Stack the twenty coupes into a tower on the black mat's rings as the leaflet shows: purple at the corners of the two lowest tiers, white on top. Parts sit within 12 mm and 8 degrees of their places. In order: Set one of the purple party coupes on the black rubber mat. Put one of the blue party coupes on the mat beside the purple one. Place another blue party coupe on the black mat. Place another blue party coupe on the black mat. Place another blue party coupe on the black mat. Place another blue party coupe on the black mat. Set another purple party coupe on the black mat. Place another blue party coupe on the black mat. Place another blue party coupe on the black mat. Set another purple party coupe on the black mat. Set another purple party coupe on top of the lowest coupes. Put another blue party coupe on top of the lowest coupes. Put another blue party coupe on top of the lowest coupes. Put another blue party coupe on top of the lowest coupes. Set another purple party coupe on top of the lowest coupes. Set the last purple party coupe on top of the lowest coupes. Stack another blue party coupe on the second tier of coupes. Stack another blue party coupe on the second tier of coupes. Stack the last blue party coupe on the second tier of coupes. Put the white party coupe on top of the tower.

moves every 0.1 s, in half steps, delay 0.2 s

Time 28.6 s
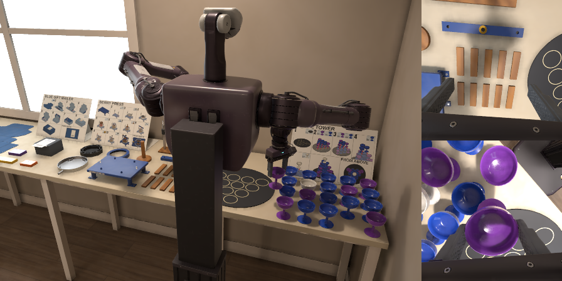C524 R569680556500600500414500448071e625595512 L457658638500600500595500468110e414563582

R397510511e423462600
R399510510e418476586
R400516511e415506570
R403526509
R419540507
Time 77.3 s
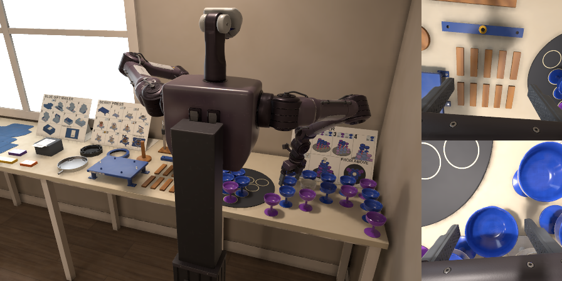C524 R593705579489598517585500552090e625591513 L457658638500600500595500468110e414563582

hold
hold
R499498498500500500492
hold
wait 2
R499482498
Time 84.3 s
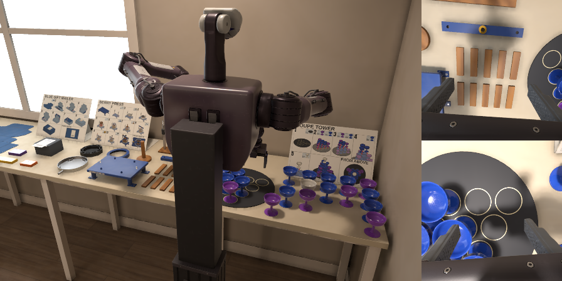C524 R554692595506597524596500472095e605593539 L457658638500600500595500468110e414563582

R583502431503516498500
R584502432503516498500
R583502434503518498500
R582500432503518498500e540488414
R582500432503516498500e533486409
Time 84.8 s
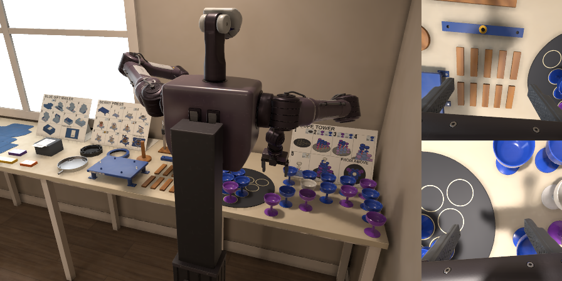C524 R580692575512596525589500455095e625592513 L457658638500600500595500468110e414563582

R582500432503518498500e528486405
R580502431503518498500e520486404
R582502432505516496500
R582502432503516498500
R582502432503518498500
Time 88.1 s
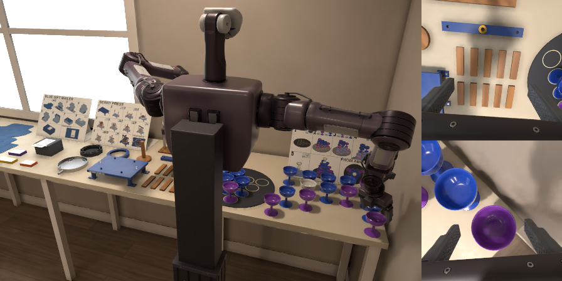C524 R665700507535591521552500415095e621581443 L457658638500600500595500468110e415563582

R498520497
R496508498
hold
hold
hold
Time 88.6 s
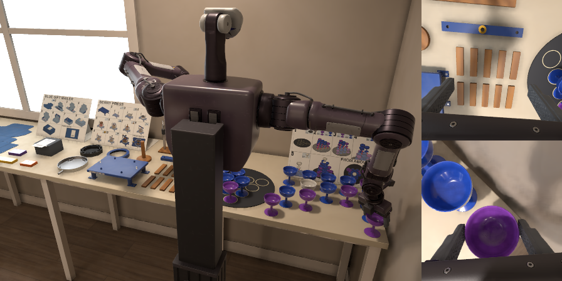C524 R666705507535591522552500415072e623582447 L457658638500600500595500468110e415563582

hold
R499498498500500500492
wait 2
R499480498
R497460500
R491440502
R483428508500498500500
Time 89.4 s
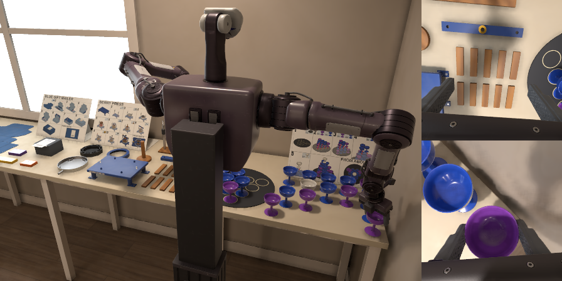C524 R666703507535591521552500415071e623582446 L457658638500600500595500468110e415563582

R462430527500494500500
R439440545500490500500
R423458557500484500500
R418476564500480500500
R416486565500478500500
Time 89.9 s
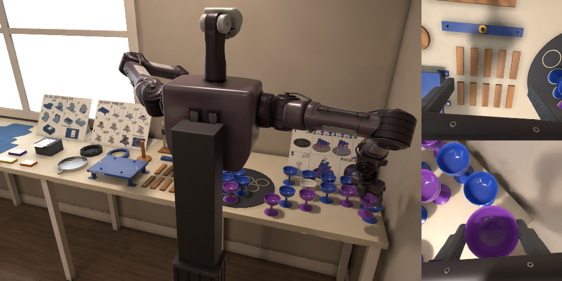C524 R653685516533591524559500419071e617578438 L457658638500600500595500468110e415563582

R414490562498476501500
R412490563500474500500e527516538
R412490563501474502500e526520543
R415490563501474502500
R415492563500476500500
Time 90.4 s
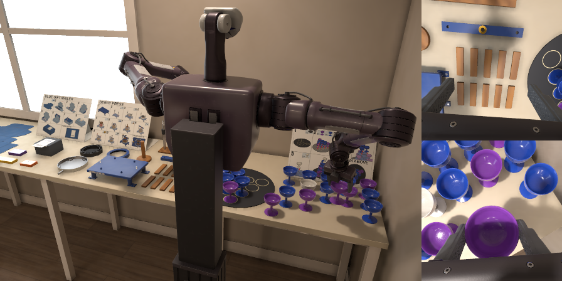C524 R629682535526591531576500435071e623581447 L457658638500600500595500468110e415563582

R413492564500476500500
R413490564500474500500
R414490562500476500500
R414490562501476502500
R414490562501474502500
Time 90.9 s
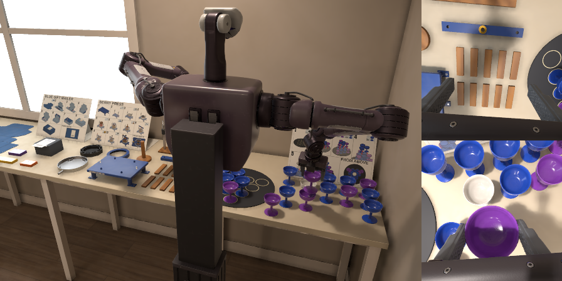C524 R608680551519591536588500453071e630585463 L457658638500600500595500468110e415563582

R414490562500474500500e501508613
R414490562500476500500
R415490560502476499500
R412490560500476500500
R414490562500476500500
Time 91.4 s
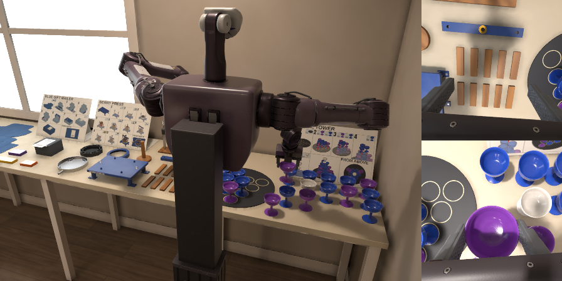C524 R584678569509591539597500476071e631588491 L457658638500600500595500468110e414563582

R415490560500474500500
R415490560501474502500
R415490560501476502500e449500585
R414490559502476499500
R414490559502474499500
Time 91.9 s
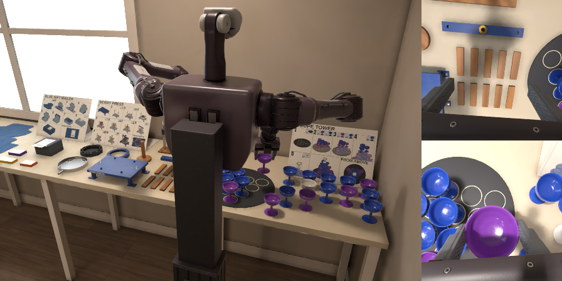C524 R560676587500592540600500500071e623591518 L457658638500600500595500468110e414563582

R415490560501474502500
R417490559501476502500
R416488558501476502500
R416488558500476500500
R417492559500476500500
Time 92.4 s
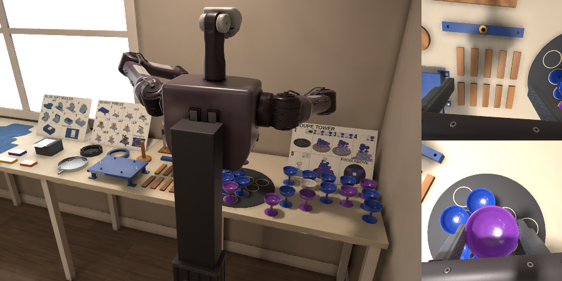C524 R535673604490591539597500524071e607591538 L457658638500600500595500468110e414563582

R417504559501474502500
R422518555501476502500
R436544544503480500500
R450570533503484500500
R472582519501490502500
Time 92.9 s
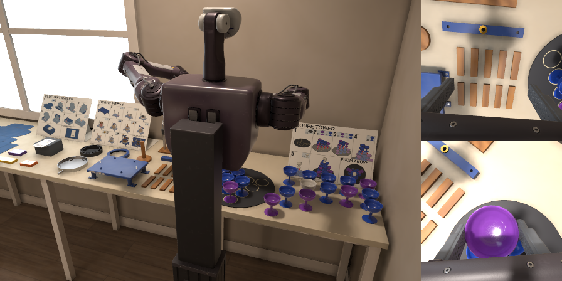C524 R512676621481591536589500546071e585592552 L457658639500600500595500468110e414563582

R491584505
R502568499
R505544496502500499500
R504520495
hold
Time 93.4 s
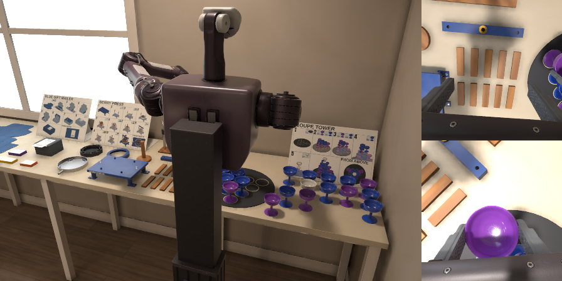C524 R506696626479591535586500552071e572603553 L457658638500600500595500468110e414563582

hold
hold
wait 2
R505498496
R506498495
hold
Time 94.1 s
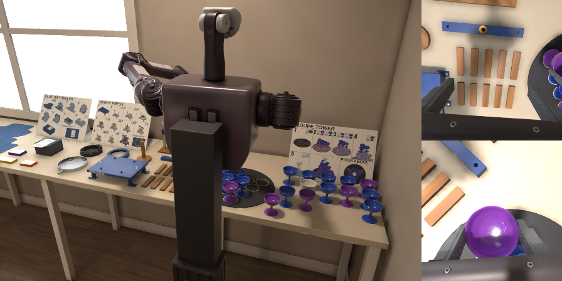C524 R506698626479591535586500552071e571604553 L457658638500600500595500468110e414563582

R504498495
hold
hold
R509510488
R514522482
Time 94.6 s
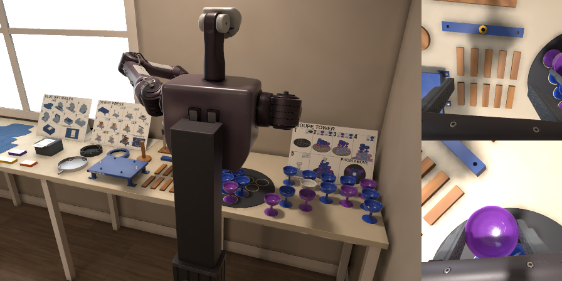C524 R507698625479591535585500552071e572604553 L457658638500600500595500468110e414563582

R511524484
R505518491500500500510
R504510495500500500508
R499502496
hold
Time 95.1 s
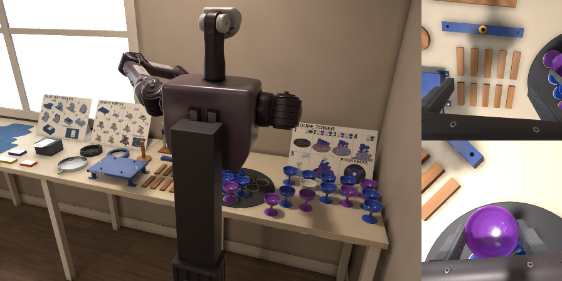C524 R509704623479591535586500552071e573607552 L457658638500600500595500468110e414563582

hold
hold
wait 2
R502480496
R505462494
R521450481500498500500e534466502
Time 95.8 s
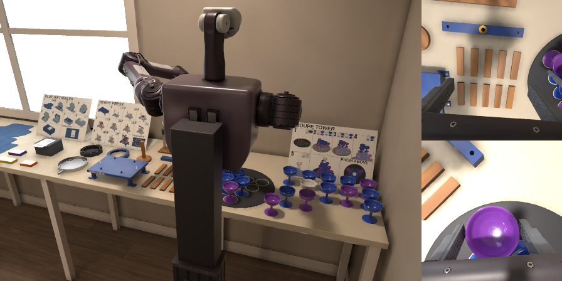C524 R509704623479591535586500552079e573607552 L457658638500600500595500468110e414563582

R540450464497492500516
R561464445495482496500
R573480434491474495500
R578494427490468493500
R576502429490466490500
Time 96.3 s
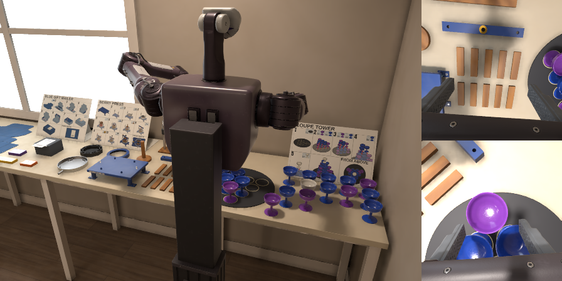C524 R517693616478592532582500558079e586598550 L457658638500600500595500468110e414563582

R576504429490466490500
R577504430490464490500
R577504430491464489500
R579502429493466488500
R579502429493466488500
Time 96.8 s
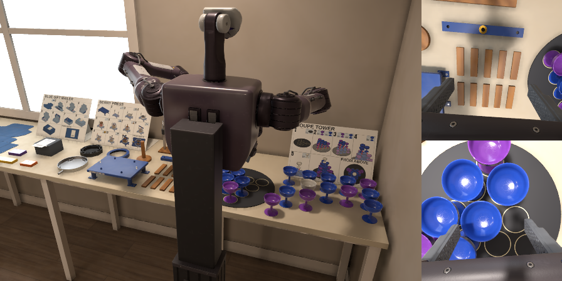C524 R538693597479596516559500581095e603590541 L457658638500600500595500468110e414563582

R580502431493466488500
R580502431495466486500
R579504432495466486500e528474468
R579504432496468485500e529486462
R578502435497468487500e537502449
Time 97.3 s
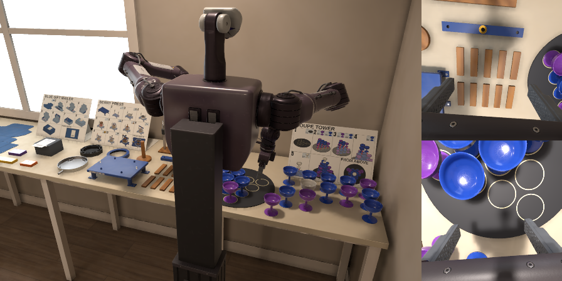C524 R560693578487599505529499596095e615583531 L457658638500600500595500468110e414563582

R577502436499470488500e538512438 Le509500505
R572502439499476488500e535508440
R556502452500486493500
R536500468499494498500
R515498486
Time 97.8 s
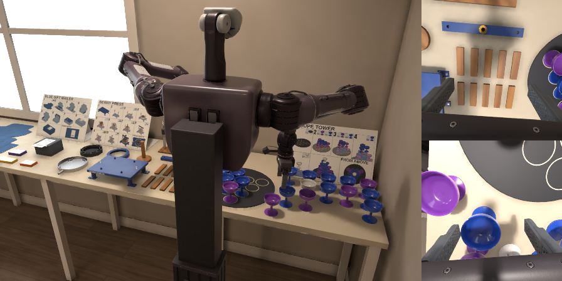C524 R582694560499600501500499600095e625583515 L457658638500600500595500468110e414563582

R503500498
hold
hold
R499498496
hold
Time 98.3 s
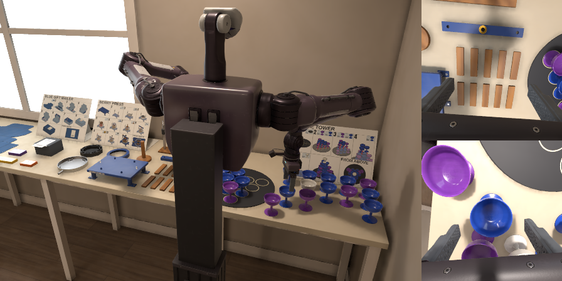C524 R587695556499600500497500600095e627582510 L457658639500600500595500468110e414563582

R500506497
R500522497502500499500
R498536497
R498542497
R499536498500500500470
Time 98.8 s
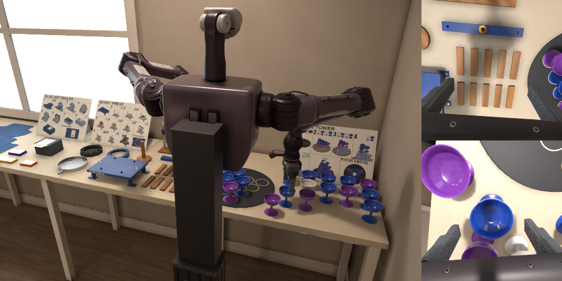C524 R587697556500600500497500600095e627583510 L457658638500600500595500468110e414563582

R500524497
R499514496
hold
hold
hold
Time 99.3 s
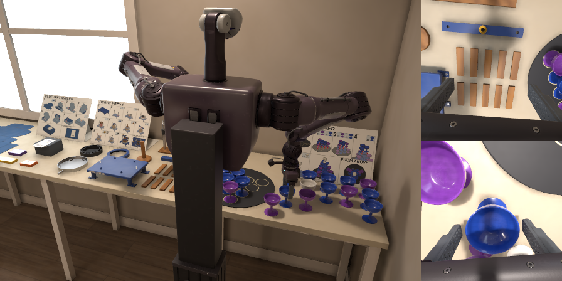C524 R586705556500600500498500600083e625588513 L457658638500600500595500468110e414563582

hold
R499498498500500500492
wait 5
R499500498
hold
R499498498
hold
hold
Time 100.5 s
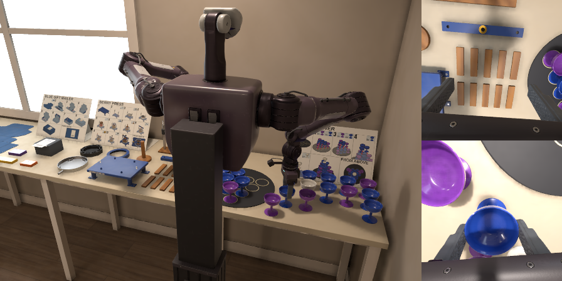C524 R586706556500600500497500600071e625588514 L457658638500600500595500468110e414563582

R499484498
R497468502
R484470522
R469480544
R454488565
R447492576
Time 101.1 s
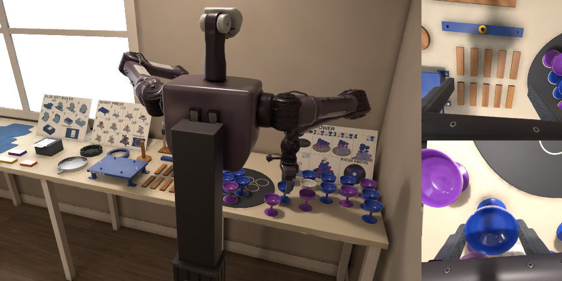C524 R583700560500600500498500600071e625586514 L457658638500600500595500468110e414563582

R444494578
R444496578
R446496577502500499500
R446496577
R446498577
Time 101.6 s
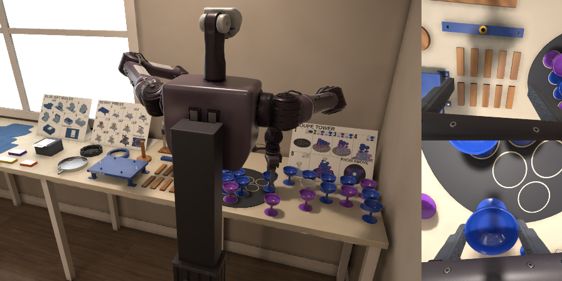C524 R569699582500600500498500600071e612588533 L457658639500600500595500468110e414563582

R449498577
R452496572
R456496564
R468496547
R481496527
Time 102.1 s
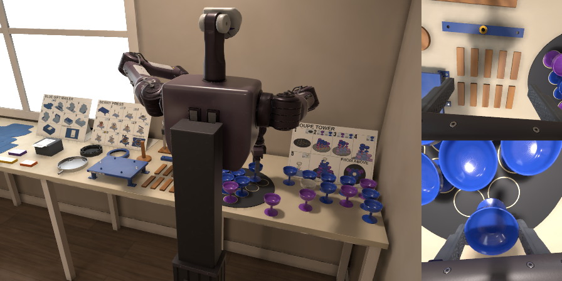C524 R554699603500600500498500600071e592591549 L457658639500600500595500468110e414563582

R493498510
hold
hold
hold
R500498497
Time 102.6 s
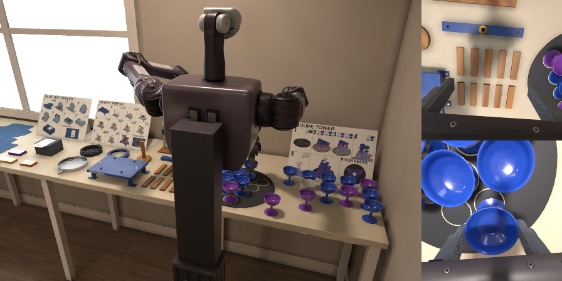C524 R550699609500600500497500600071e583593552 L457658638500600500595500468110e414563582

hold
R496504495
R487516493
R484522492
R492520493
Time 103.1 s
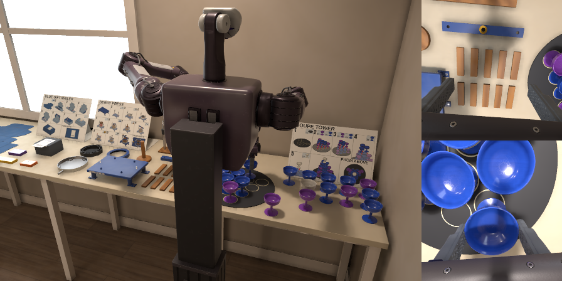C524 R549700609500600500497500600071e583593552 L457658638500600500595500468110e414563582

R498514497500500500510
R500506497500500500509
hold
hold
hold
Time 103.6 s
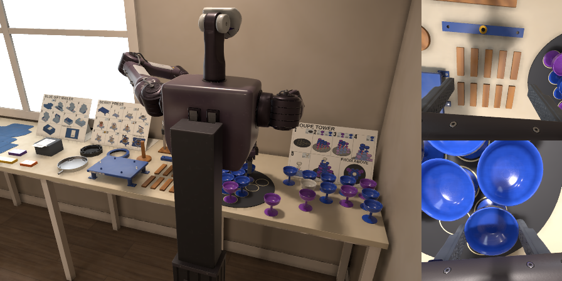C524 R547704609500600500497500600075e579596553 L457658639500600500595500468110e414563582

hold
R502498496
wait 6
R504498495
hold
hold
hold
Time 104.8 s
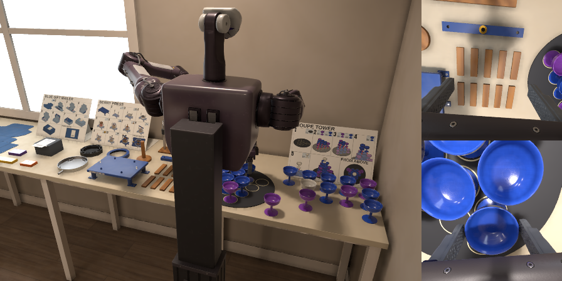C524 R547704609500600500497500600080e580596553 L457658638500600500595500468110e414563582

R501482494
R504464495
R520452487500502500500
R542450475500506500516
R566462464500514500500
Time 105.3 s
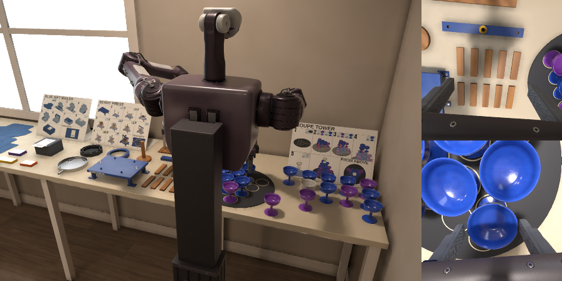C524 R547700609500600500498500600080e582594553 L457658639500600500595500468110e414563582

R585480452498524501500
R591492450498532501500
R593498451500534500500e566494452
R592502452500536500500e559496452
R591502450500536500500e555498447
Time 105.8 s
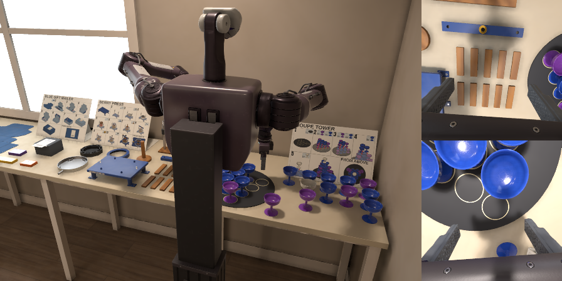C524 R566692599500600500515500599096e601588543 L457658638500600500595500468110e414563582

R591502450500534500500
R592502449500534500500
R592502449500534500500
R592502452500534500500
R592502452500536500500
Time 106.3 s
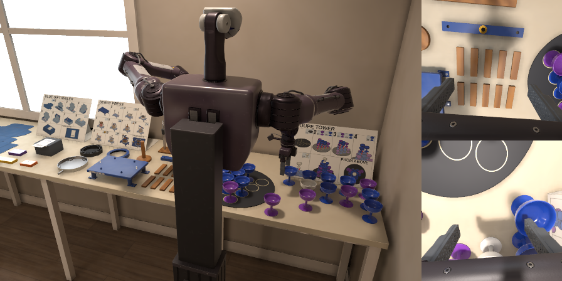C524 R592693586500600500548500588096e618587526 L457658638500600500595500468110e414563582

R591502450500536500500
R589502452500534500500
R589502452500534500500
R586502454500528500500
R577502459500522500500
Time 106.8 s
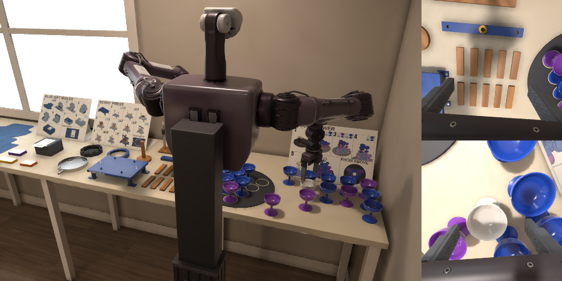C524 R618694573500600500575500567096e627587509 L457658638500600500595500468110e414563582

R557500469499514498500
R537498479
R517498489500502500500
R502498496
hold
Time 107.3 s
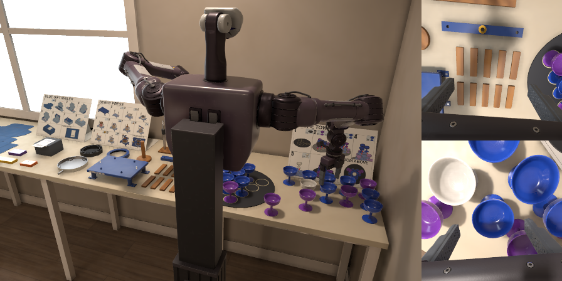C524 R637694563500600500585500552096e630587499 L457658638500600500595500468110e414563582

hold
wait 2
R497498500
hold
R496498498
hold
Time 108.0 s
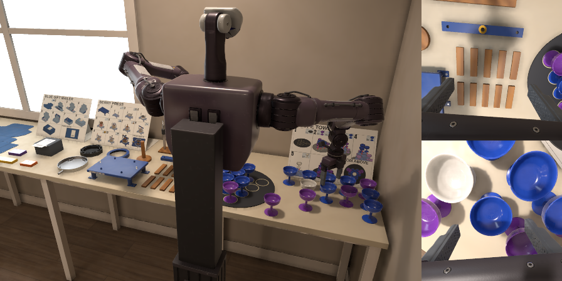C524 R637694563500600500586500552096e630587499 L457658638500600500595500468110e414563582

hold
R499498498
R499506498
R499522496e496504521
R501536494
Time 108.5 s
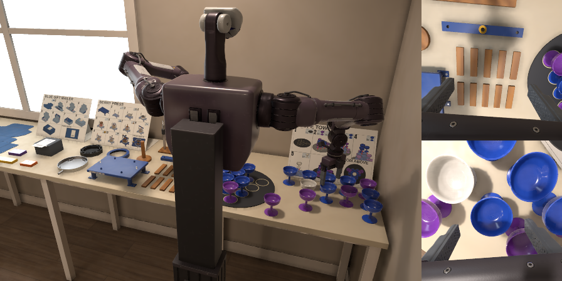C524 R636695563500600500586500552096e630587499 L457658638500600500595500468110e414563582

R500540497
R499538496500500500470
R500526497
R498514497
hold
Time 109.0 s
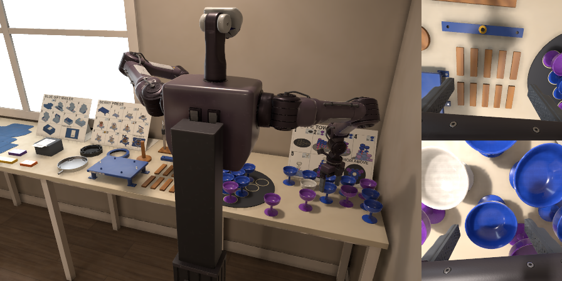C524 R637704563500600500586500552096e629590503 L457658638500600500595500468110e414563582

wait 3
R499498498500500500492
hold
hold
R499480498
R499458498
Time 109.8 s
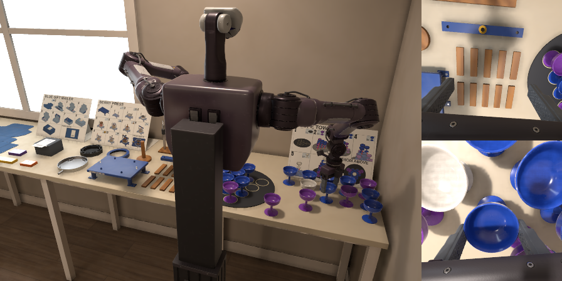C524 R637706563500600500586500552071e629591503 L457658638500600500595500468110e414563582

R499434498500498500500
R495416496500494500500
R486404501500488500500
R470404508500482500500
R441424515499478498500
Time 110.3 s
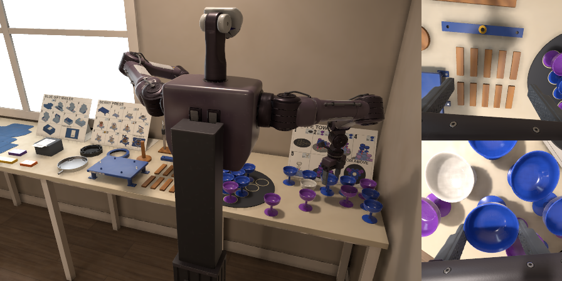C524 R636692563500600500584500554071e631585498 L457658638500600500595500468110e414563582

R416452525497476500500
R399486530498476501500e489490549
R395510531500476500500
R396520529500476500500
R398524528500476500500
